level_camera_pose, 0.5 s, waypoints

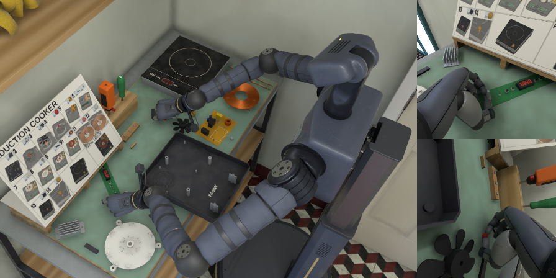R -63 1417 1195, -11 88 46, -97 -1 -23, 2, tips 17 33 106, 18 57 108, 7 44 67, -10 41 60, -21 40 54. L -210 1417 819, -23 80 55, 92 -1 39, 5, tips 18 -32 107, 18 -58 108, 6 -45 62, -10 -43 56, -22 -42 51. Base. Camera 2253, 7 79 61, 100 -8 0
R484854549489588546403499477002t500500500i500500500m500500500r500500500l500500500 L447854455477580555592499539005t500500500i500500500m500500500r500500500l500500500 B500500500

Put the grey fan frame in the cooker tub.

R484855549489588546403499477012t500495500i499509499m500500506r499500503l500500503 L447854455477580555592499539011t499503499i499493500m500501506r500501505l500501504
